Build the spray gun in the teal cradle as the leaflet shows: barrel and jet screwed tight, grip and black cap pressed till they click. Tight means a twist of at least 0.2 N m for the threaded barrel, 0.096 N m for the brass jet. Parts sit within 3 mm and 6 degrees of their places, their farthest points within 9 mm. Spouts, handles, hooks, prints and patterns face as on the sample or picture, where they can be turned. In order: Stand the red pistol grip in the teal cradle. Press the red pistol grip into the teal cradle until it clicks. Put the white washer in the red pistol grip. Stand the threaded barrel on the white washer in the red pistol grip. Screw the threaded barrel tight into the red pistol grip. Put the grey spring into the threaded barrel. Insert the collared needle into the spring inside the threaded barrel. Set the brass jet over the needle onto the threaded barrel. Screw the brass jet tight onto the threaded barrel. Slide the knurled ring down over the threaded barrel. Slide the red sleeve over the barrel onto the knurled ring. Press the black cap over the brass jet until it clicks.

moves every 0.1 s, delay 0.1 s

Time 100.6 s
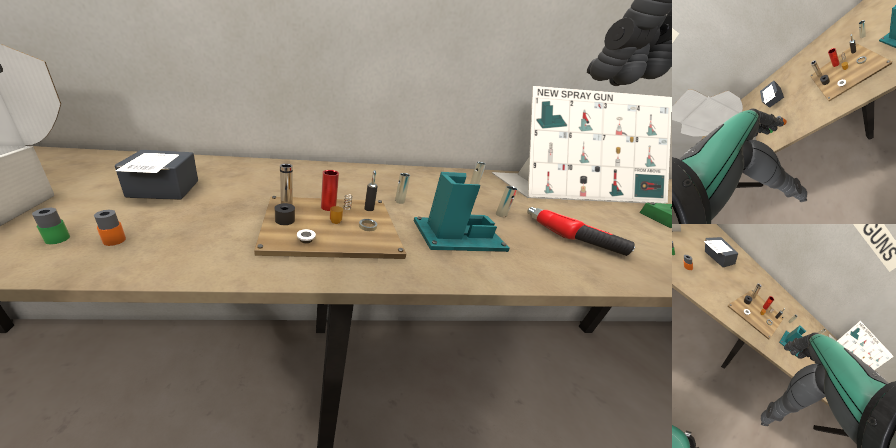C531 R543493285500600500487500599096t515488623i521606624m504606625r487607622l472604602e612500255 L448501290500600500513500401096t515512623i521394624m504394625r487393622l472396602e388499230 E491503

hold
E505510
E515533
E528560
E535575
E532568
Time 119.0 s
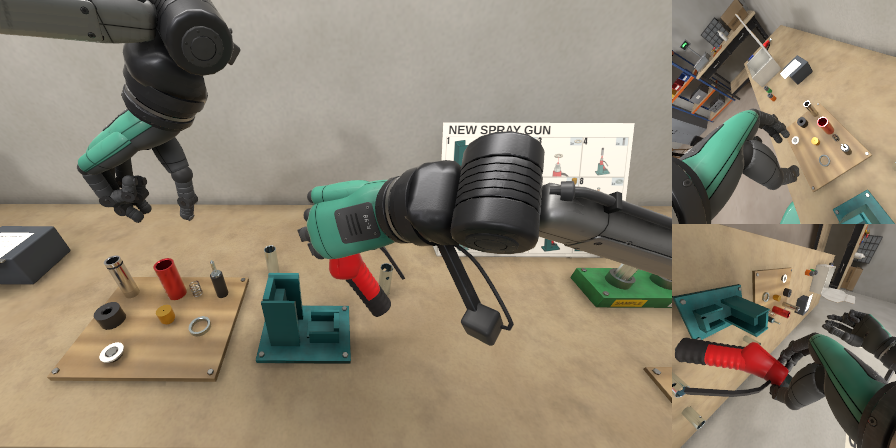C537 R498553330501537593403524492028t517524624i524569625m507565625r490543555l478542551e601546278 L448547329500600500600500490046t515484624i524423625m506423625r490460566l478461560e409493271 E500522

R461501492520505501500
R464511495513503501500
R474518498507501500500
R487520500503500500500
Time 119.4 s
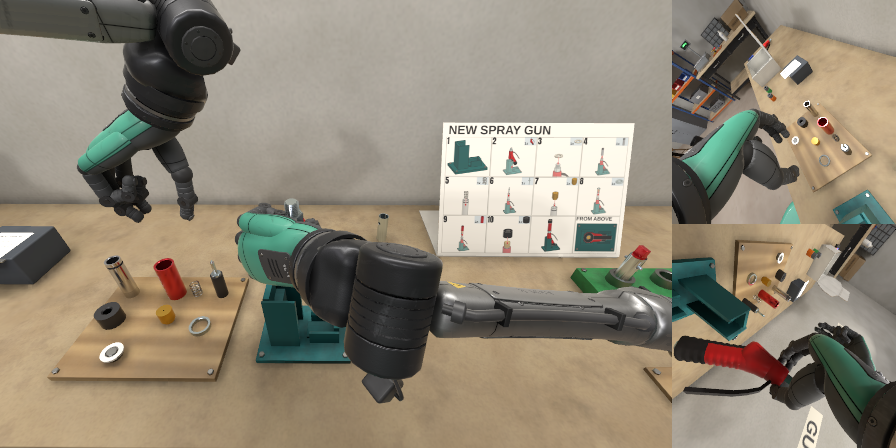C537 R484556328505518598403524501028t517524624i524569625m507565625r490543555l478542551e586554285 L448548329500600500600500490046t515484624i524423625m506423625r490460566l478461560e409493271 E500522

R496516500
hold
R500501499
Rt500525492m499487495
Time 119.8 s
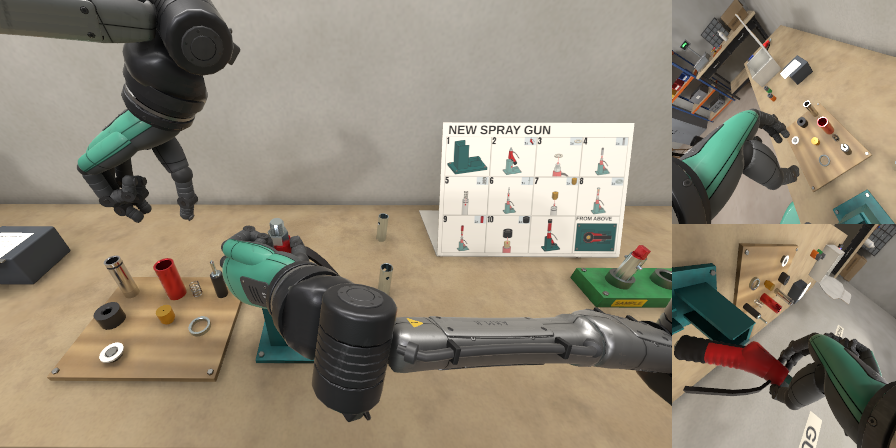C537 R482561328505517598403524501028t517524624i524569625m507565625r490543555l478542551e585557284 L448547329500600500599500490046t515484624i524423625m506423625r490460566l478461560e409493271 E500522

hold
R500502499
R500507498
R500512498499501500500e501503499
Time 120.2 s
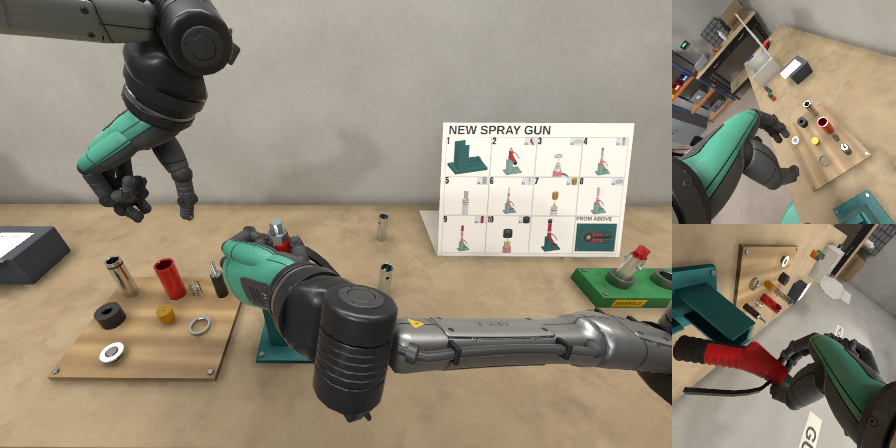C537 R482561328505517598403524501028t517524624i524570625m507565625r490543555l478542551e586558284 L448548329500600500600500490046t515484624i524423625m506423625r490460566l478461560e409493271 E500522

R500515498
R500516499
R500517499
R500515499
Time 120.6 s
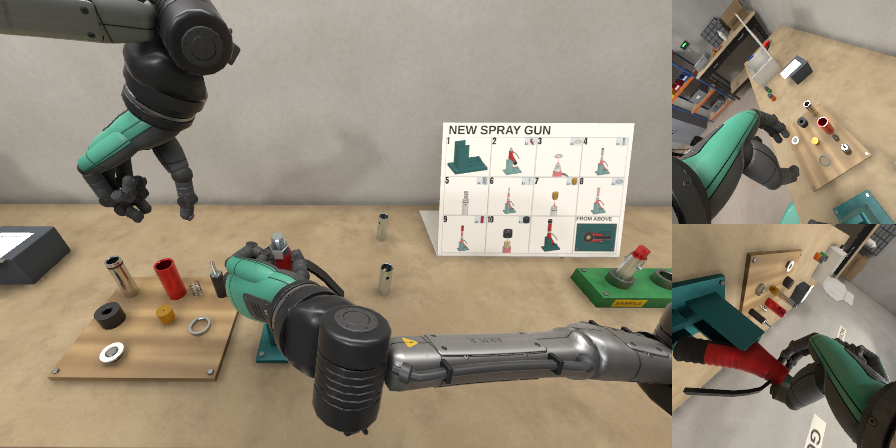C537 R482569327506518598403524501028t516524624i524570625m507565625r490543555l478542551e586560283 L448548329500600500600500490046t515484624i524423625m506423625r490460566l478461560e409493271 E500522

R500512499
R500508499
hold
R502504500
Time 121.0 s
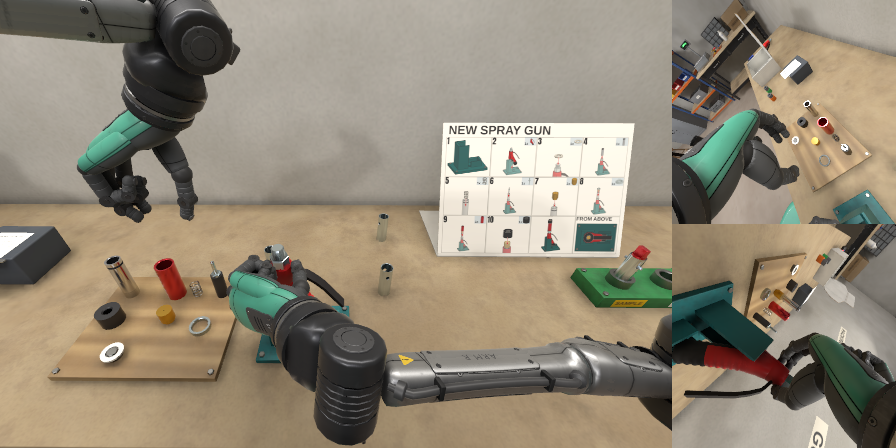C537 R482572327505517598403524501028t514524624i524570625m506566626r490543555l478542551e586562282 L448548329500600500600500490046t515484624i524423625m506423625r490460566l478461560e409493271 E500522

hold
hold
R503503502497499502500
R503504503495498503500t502518495i499492498m499489495
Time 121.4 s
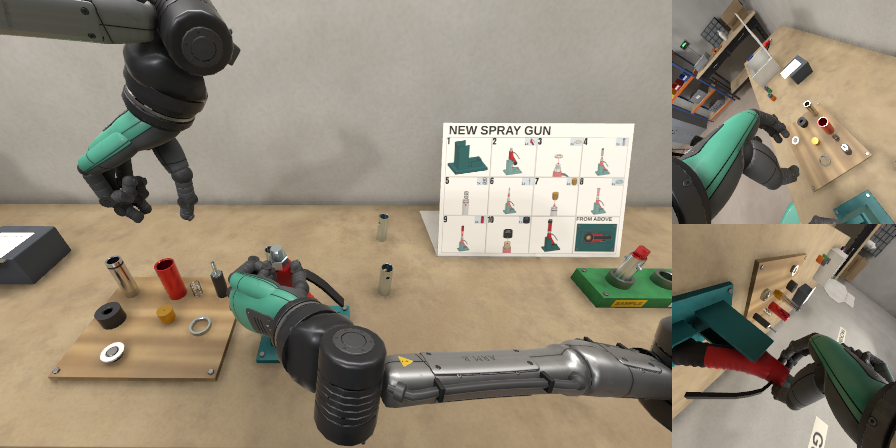C537 R482572327504518598403522500028t514525624i524570625m506566626r490543555l478542551e587562282 L448548329500600500600500490046t515484624i524423625m506423625r490460566l478461560e410493271 E500522

R503503503496499502500t501506499i500497500m500496499
Rt501499500i500501500m500499500
R502503500499500500500t501498500m501500500
Rt501498500i500501499m500501499
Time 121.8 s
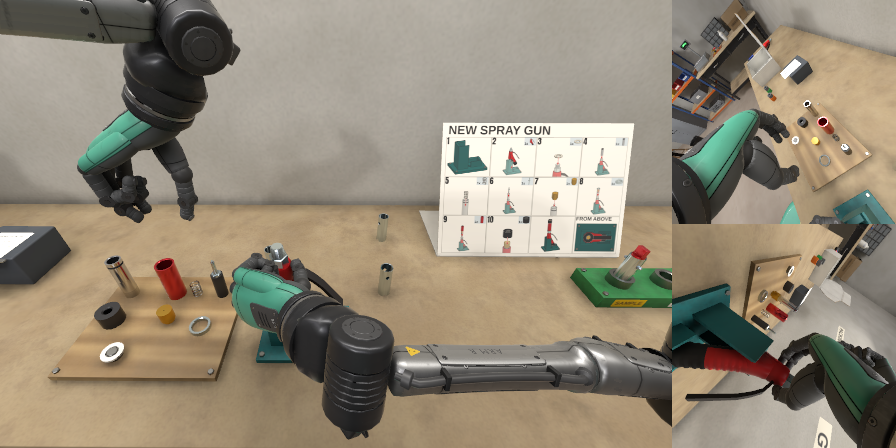C537 R482572328503521598402520498032t514523624i523572626m506568626r490543555l478542551e588562281 L448548329500600500599500490046t515484624i524423625m506423625r490460566l478461560e409493271 E500522

Rt501497500i500502500m500501499
Rt500495500i500505500m500506499r500499501l500499501
Rt500492500i500510500m500512499r500499502
Rt501494500m500512499r500498506l501498505
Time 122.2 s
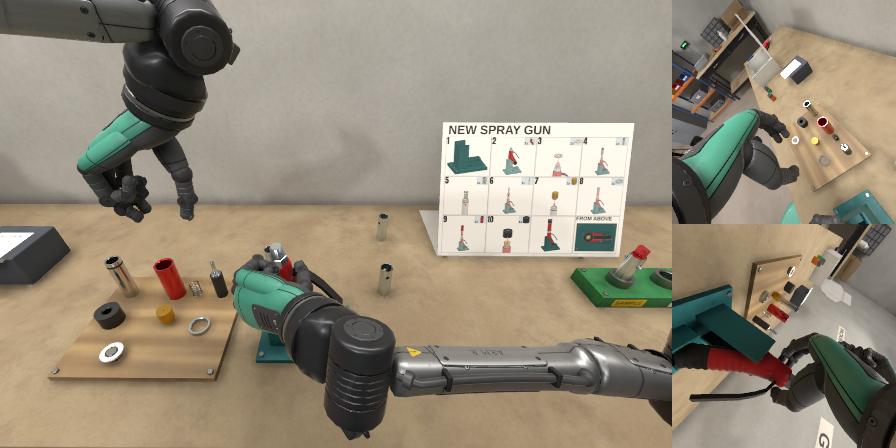C537 R482573328503522598402520498042t514519624i523577625m506574625r490542556l478541551e588562281 L448547329500600500599500490046t515484624i524423625m506423625r490460566l478461560e409493271 E500522

Ri500503500m500506500r500499504l501499504
R500499500i500498500m500500501r500498507l501499506
Rm500498500
Ri500498500m500498500r500499505l501499504
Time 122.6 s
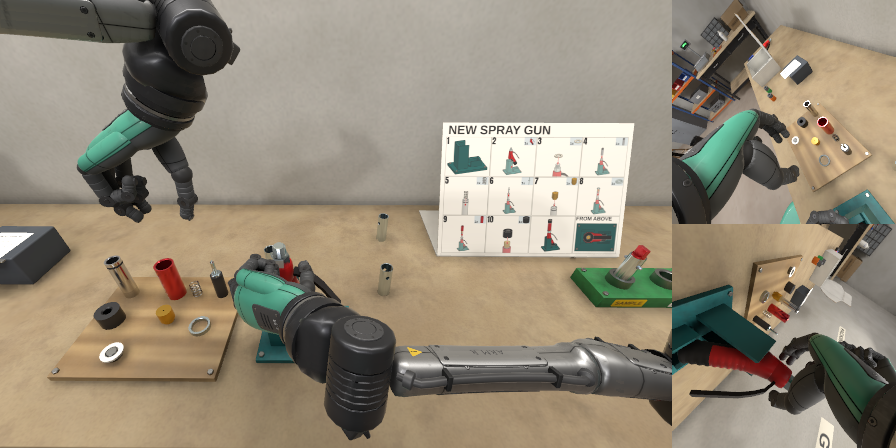C537 R482573328503522598402520498050t515515624i523580625m506580626r490540564l478540557e588562281 L448547329500600500600500490046t515484624i524423625m506423625r490460566l478461560e409493271 E500522

Rr500500502l500500502
Rl500500501
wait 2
R500500500
R500501500
hold
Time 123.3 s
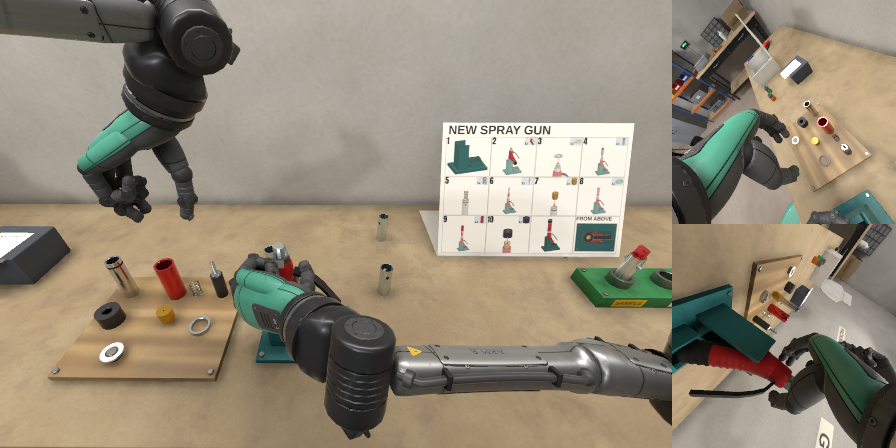C537 R482573328503522598402520498049t515515624i523579625m506579625r490540566l478539559e588562281 L448547329500600500600500490046t515484624i524423625m506423625r490460566l478461560e409493271 E500522

hold
hold
R500489499
R500478499
R500464500
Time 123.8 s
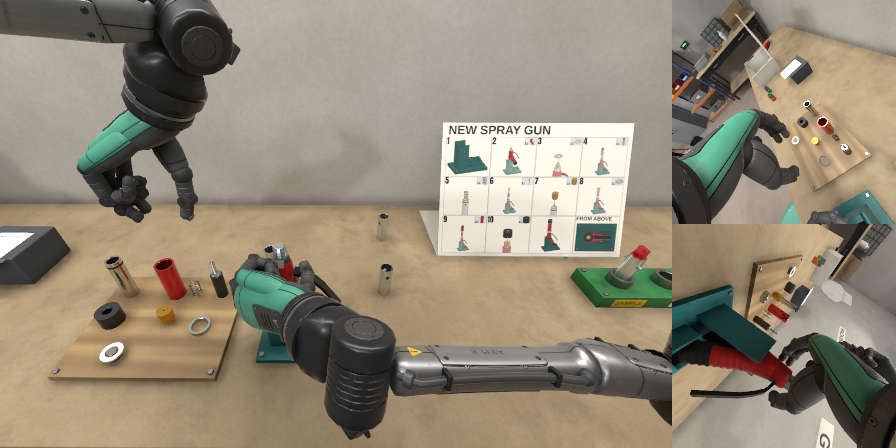C537 R482570328503522598402520498049t515515624i523579625m506579625r490540566l478539559e588560282 L448547329500600500600500490046t515484624i524423625m506423625r490460566l478461560e409493271 E500522

R501457502499500502500t500502500i500498500m500498500e499476510
R504460508494499508500t500506500i500497500m500497500e507480504
R508470515488498515500t500502500i500498500m500498500
R511481520485497519500t500508499i500496499m500496499
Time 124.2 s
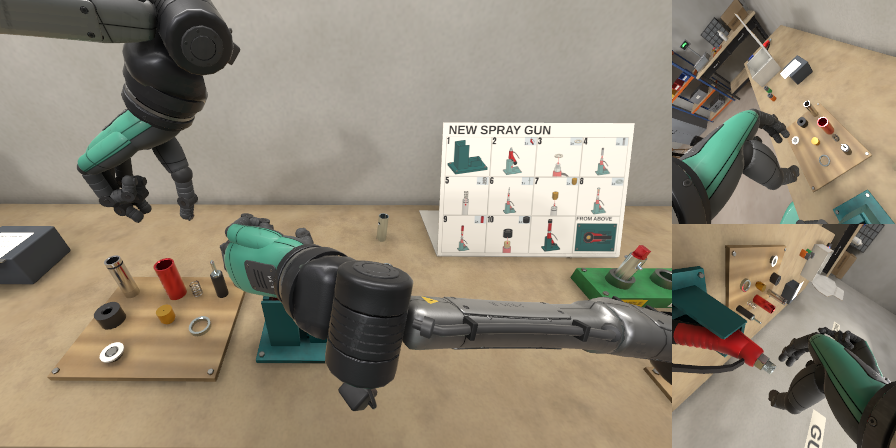C537 R483555330500527596401513497044t515518624i523577625m506577625r490540566l478539559e590553283 L448547329500600500600500490046t515484624i524423625m506423625r490460566l478461560e409493271 E500522

R512488521484497521500t500498500i501500500m500501500
R513492522484497522500i500501500m500501500
R512493522484497522500
R512492522484497521500
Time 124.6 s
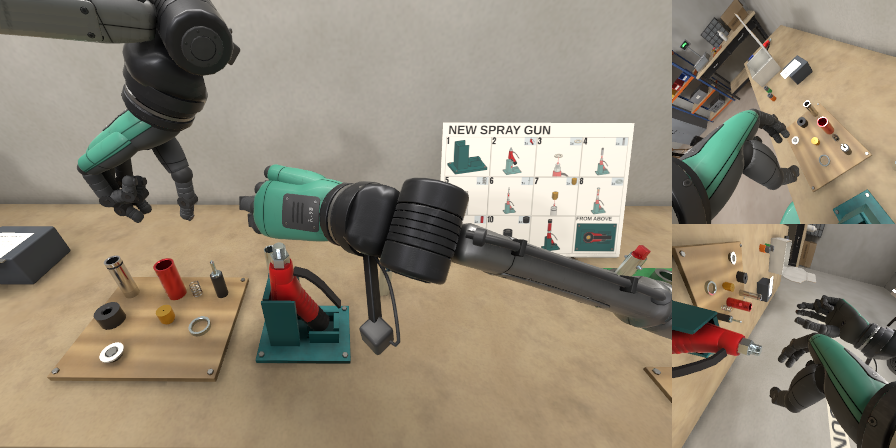C537 R488551338485547587402481493044t515518624i524577625m506577625r490540566l478539559e598554278 L448548329500600500599500490046t515484624i524423625m506423625r490460566l478461560e409493271 E500522

R513492522484497521500 L501500499
R513493522484497521500 L510500499500499500500
R513494522484497522500 L521501500e519492507
R513494522484498522500 L535502500500497500500e531487509
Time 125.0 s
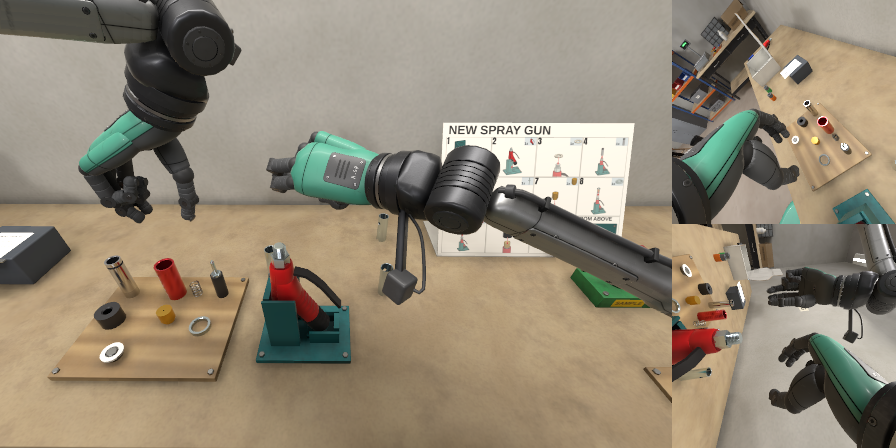C537 R492549347465558574413451497045t515517624i523577625m506577625r490540566l478539559e603554274 L450548329500600500600500491046t515484624i524423625m506423625r490460566l478461560e413492272 E500522

R513494522484498521500 L546502499500496500500e540490514
R513494522484497521500 L552502499500496500500e546492514
R513493523484497522500 L553504499500497500500e548492511
R513494522483497522500 L546509499500497499500e542498510
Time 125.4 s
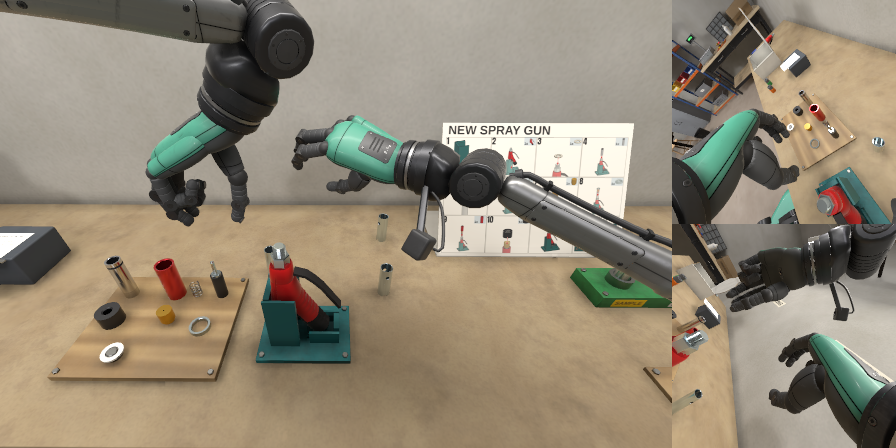C537 R497546356445559559432427508045t515517624i523577625m506577625r490540566l478539559e602556274 L469549329500600500600500496046t515484624i524423625m506423625r490460566l478461560e431487277 E500522

R512495521484497521500 L536514499500498499500
R510502517487498518500 L520519500
R507505513491498513500e486519498 L508518500
R503505506495499507500 L501512499
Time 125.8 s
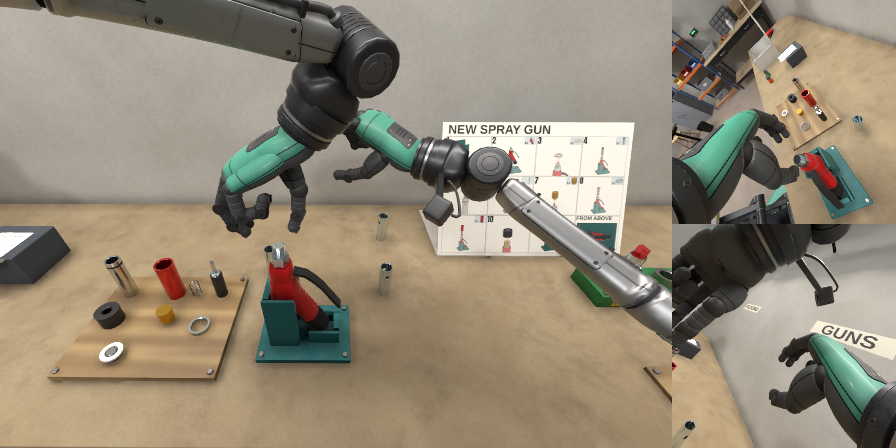C537 R501546363427552545454415523045t515517624i523577625m506577625r490540566l478539559e595567273 L482555328500600500600500498046t515484624i524423625m506423625r490460566l478461560e440490281 E500522

R501501501 L500504499500499500500
R500500499
L500499500500500500500
L500501500
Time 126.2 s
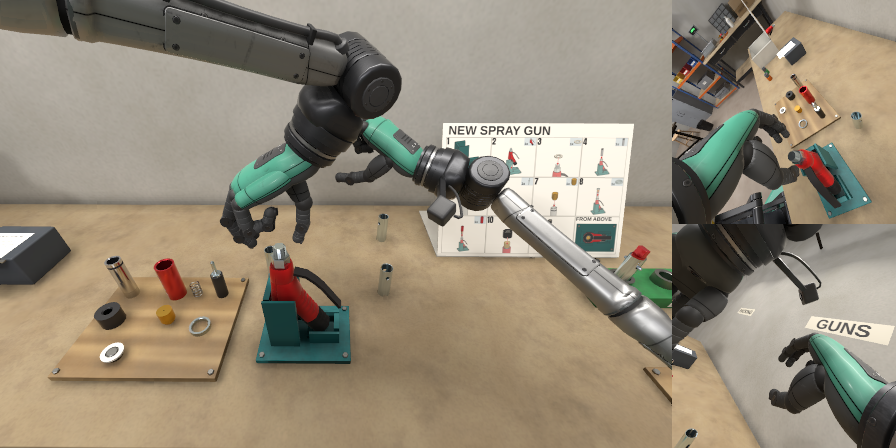C537 R502547364425550543457413525045t515517624i523577625m506577625r490540566l478539559e594568273 L482557328500600500600500499046t515484624i524423625m506423625r490460566l478461560e440491282 E500522

L501508499
L501517499
L501523499
L500524500
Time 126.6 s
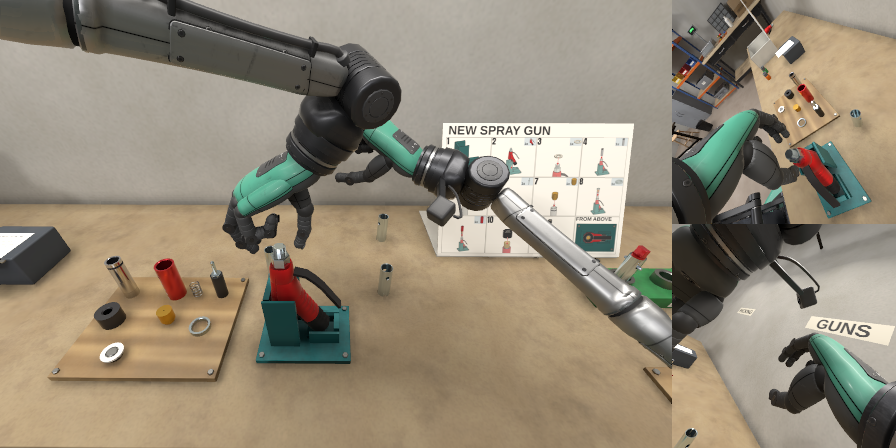C537 R501547364425550543457413525045t515517624i523577625m506577625r490540566l478539559e594568273 L482562328500600500600500499046t515484624i524423625m506423625r490460566l478461560e440493283 E500522

L500520499
L500514499
L500507499
L500502500
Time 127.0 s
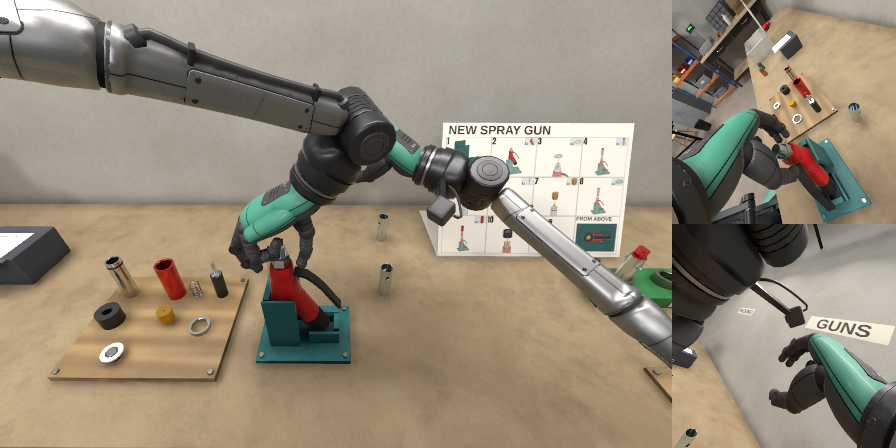C537 R501547364425550543457413525045t515517624i523577625m506577625r490540566l478539559e594568273 L482570328500600500600500499046t515484624i524423625m506423625r490460566l478461560e440496285 E500522

hold
Lt500497500i500503500m500503500
Lt500495500i500505500m500505500
Lt500495500
Lt500496500i500505500m500505500
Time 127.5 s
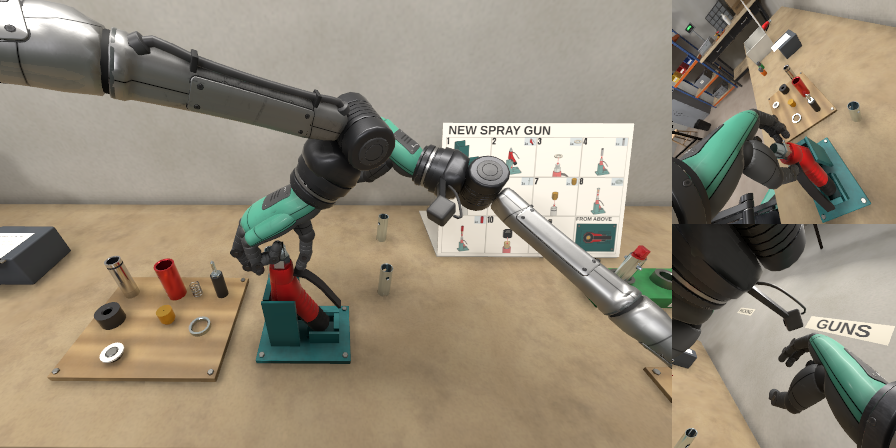C537 R502547364425550543457413525045t515517624i523577625m506577625r490540566l478539559e594568273 L482570328500600500600500499039t515481624i524426625m506427625r490460566l478461560e440496285 E500522

Lt500496500i500505500m500505500
Li500505500m501505500
Lt500497500i500505500m501505500
Lt500501500i500505500m501500500
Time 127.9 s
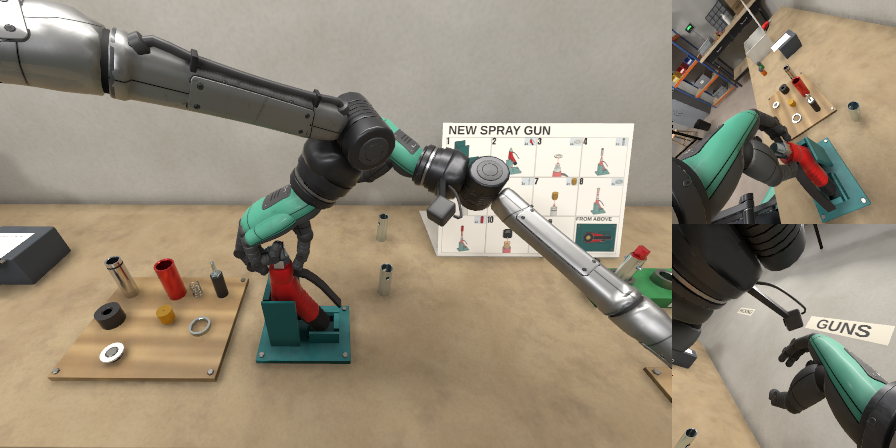C537 R501547364425550543457413525045t515517624i523577625m506577625r490540566l478539559e594568273 L482570328500600500600500499031t515477624i524432625m506432626r490460566l478461560e440496285 E500522

Lt500494499i500503499m500504499
Lt501477494i499509497m499511496r500500498l501500498
Lt503469490i498513496m499515494r500500497
Ll501499497
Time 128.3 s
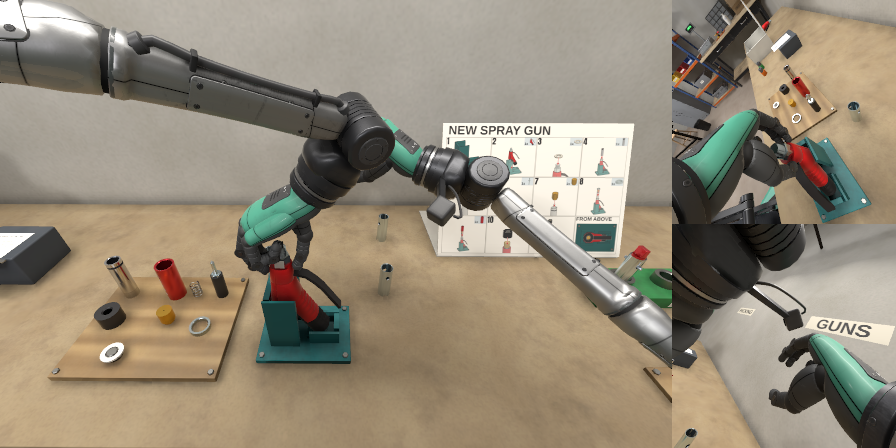C537 R501547364425550543457413525045t515517624i523577625m506577625r490540566l478539559e594568273 L482570328500600500600500499027t516475624i524434625m506433625r490460565l479461558e440496285 E500522

Lt503471490i498514496m499516494r500500497
Lr500500497l501500498
Lr500500497l500500498
Lt502470489i498515495m500517493r500500497l500500498
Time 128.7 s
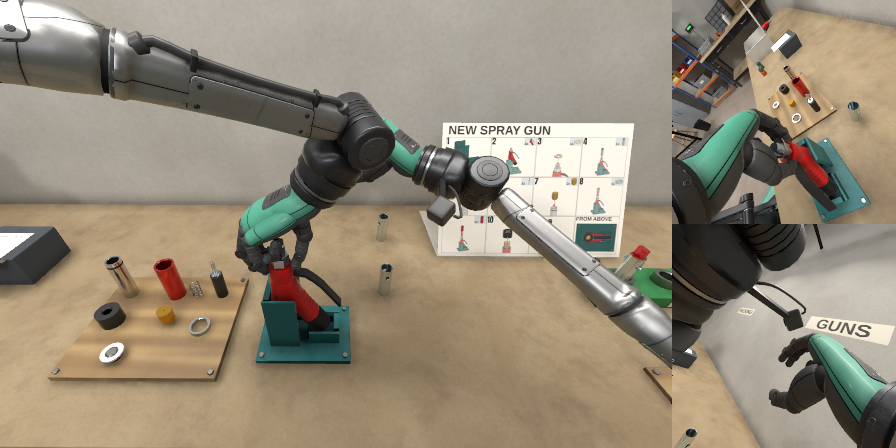C537 R501547364425550543457413525045t515517624i523577625m506577625r490540566l478539559e594568273 L482570328500600500600500499026t516475624i524434625m506433626r490460561l479460555e440496285 E500522

Lt503466487i497516495m500519492r500500497l500500498
L500500499t504461483i497519493m499521490l500499498
L500503500t503467487i497516495m499518492r500499497l500499498
L500507500t502472490i498513496m499516494l500499498e503500500
L500510499t503468488i498515495m499518492l500499498
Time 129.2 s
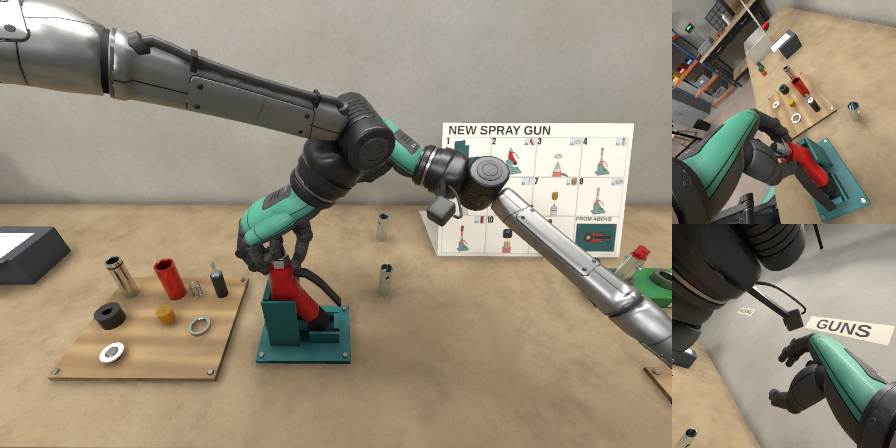C537 R501547364425550543457413525045t515517624i523577625m506577625r490540566l478539559e594568273 L482570328500600500600500499025t515474624i524434625m506433625r490460558l478459553e441495285 E500522

L500513499t504465486i498518494m499520491r500499499
L500517500t504461483i497519493m499521491
L500519500r499498499
hold
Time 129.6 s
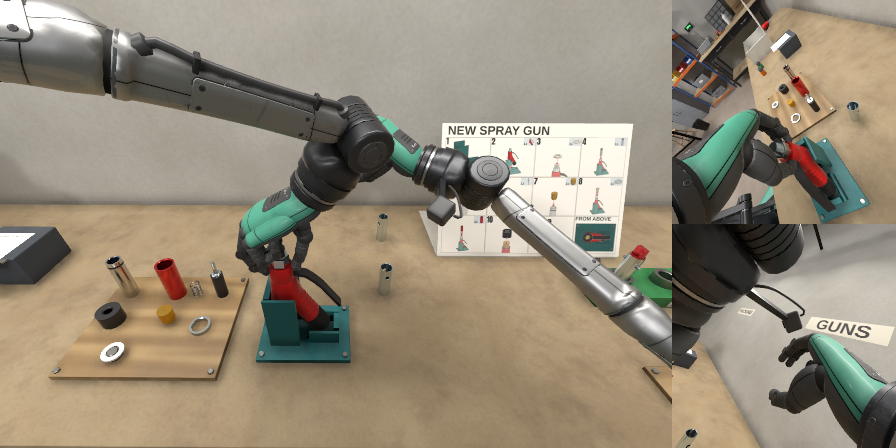C537 R501546364425550543457413525045t515517624i523577625m506577625r490540566l478539559e594568274 L482571329500600501600500499025t515474624i524435625m506433625r490459556l478458551e441496286 E500522

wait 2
L500518499
L500517499
L500512499
L500506499
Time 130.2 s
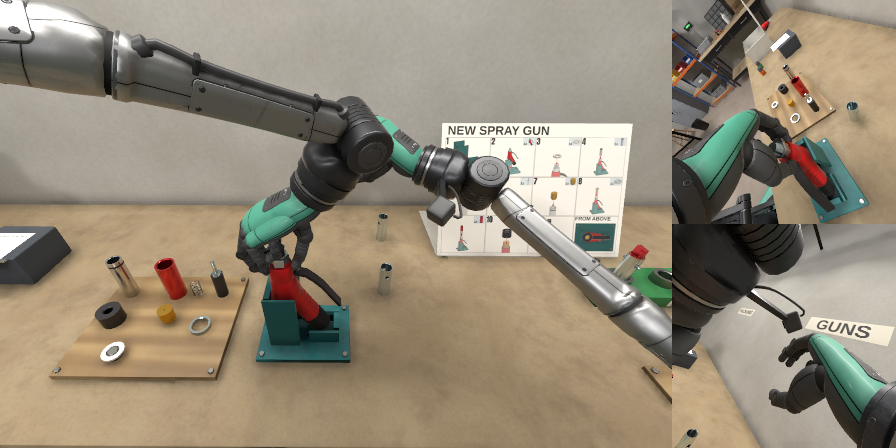C537 R501546364425550543457413525045t515517624i523577625m506577625r490540566l478539559e594568274 L482571329500600501600500499025t515474624i524435625m506433625r490458556l478458551e441496285 E500522

L500501499
L500496499
L500496499
hold
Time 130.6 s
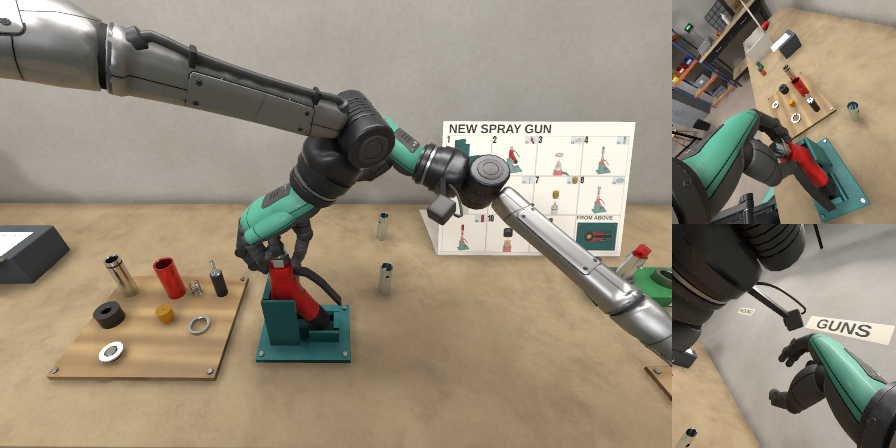C537 R501546364425550543457413525045t515517624i523577625m506577625r490540566l478539559e594568273 L482569328500600500600500499025t515474624i524435625m506433625r490458556l478458551e441495284 E500522

hold
hold
L500503499
L500507499
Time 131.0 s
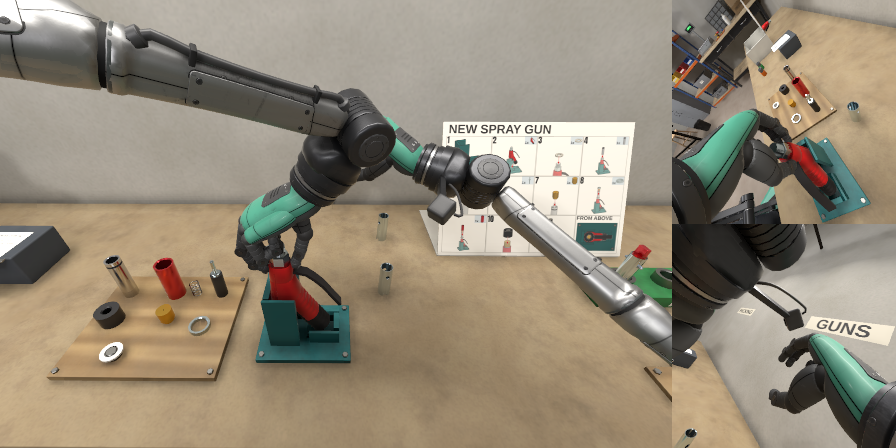C537 R502546364425550543457413525045t515517624i523577625m506577625r490540566l478539559e594568273 L482569328500600500600500499025t515474624i524435625m506433625r490458556l478458551e441495284 E500522

L500510499
L500513499
L500517500
L500520500
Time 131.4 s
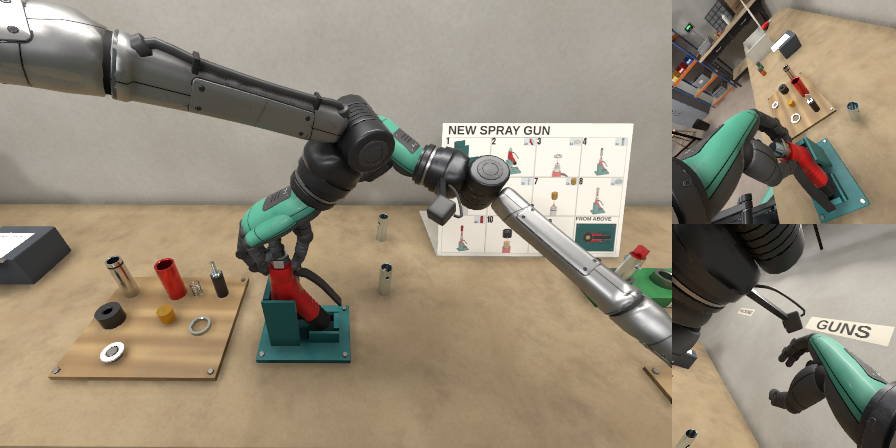C537 R501546364425550543457413525045t515517624i523577625m506577625r490540566l478539559e594568274 L482571329500600501600500499025t515474624i524435625m506433625r490458556l478458551e441496286 E500522

hold
hold
L500520500
hold
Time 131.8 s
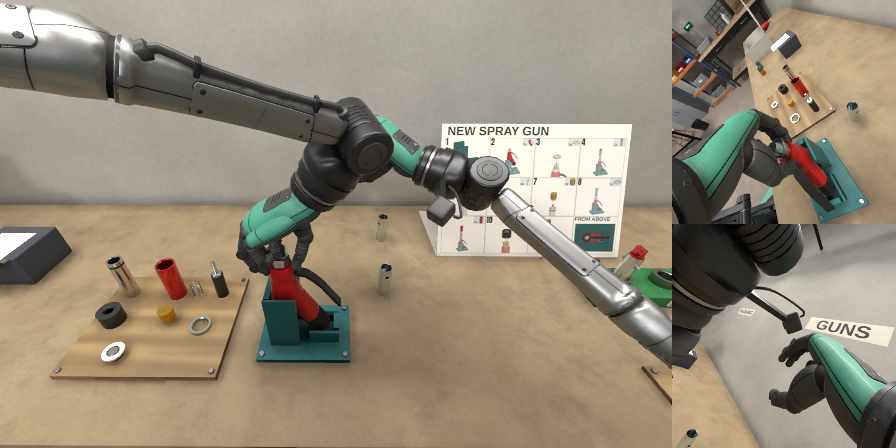C537 R501546365425550543457413525045t515517624i523577625m506577625r490540566l478539559e594568274 L482571329500600502600500499025t515474623i524435625m506433625r490458556l478458551e441496286 E500522

L500518500
L500513500
L500507500
L500501500e503496498
L500496499e503494497
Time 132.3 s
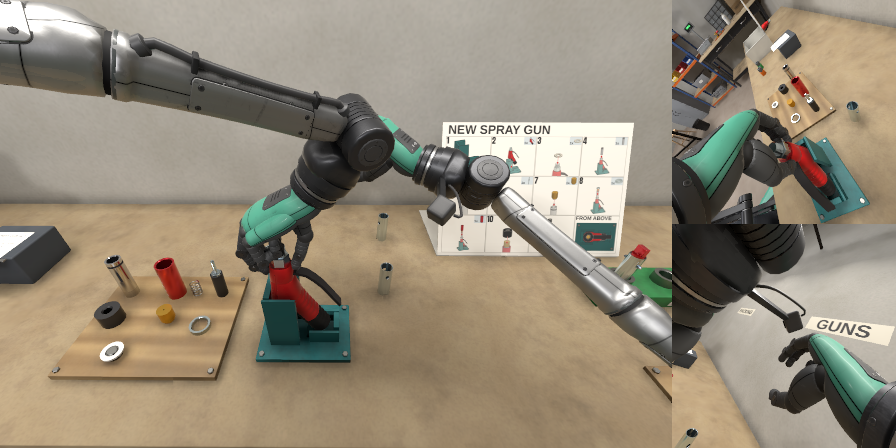C537 R501546364425550543457413525045t515517624i523577625m506577625r490540566l478539559e594568273 L482570328500600500600500499025t515474624i524435625m506433625r490458556l478458551e441495285 E500522

L500496499e501496498
Le499500500
hold
hold
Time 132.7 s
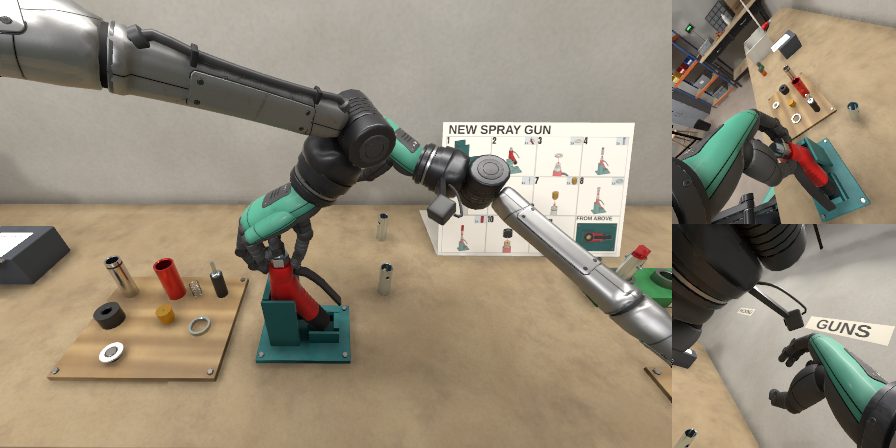C537 R501546364425550543457413525045t515517624i523577625m506577625r490540566l478539559e594568273 L482569328500600500600500499025t515474624i524435625m506433625r490458556l478458551e441495284 E500522

hold
hold
L500502500
L500506500
L500508500
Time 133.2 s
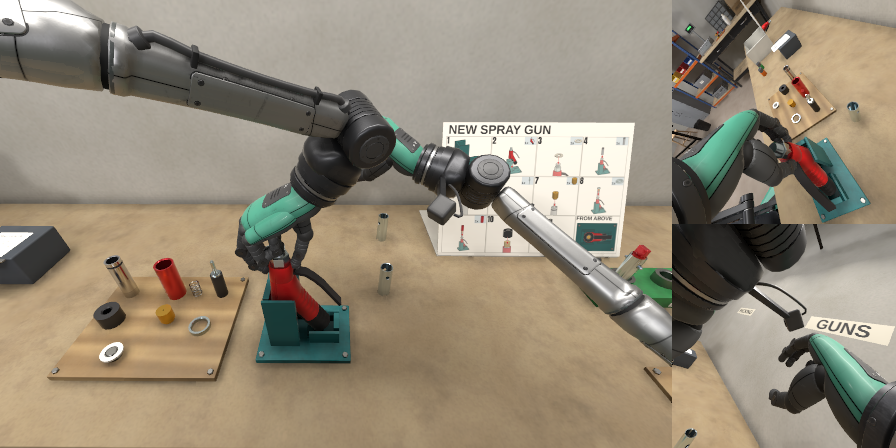C537 R502546364425550543457413525045t515517624i523577625m506577625r490540566l478539559e594568273 L482570328500600500600500499025t515474624i524435625m506433625r490458556l478458551e441495285 E500522

L500510500
L500513500
L500516500
L500518500
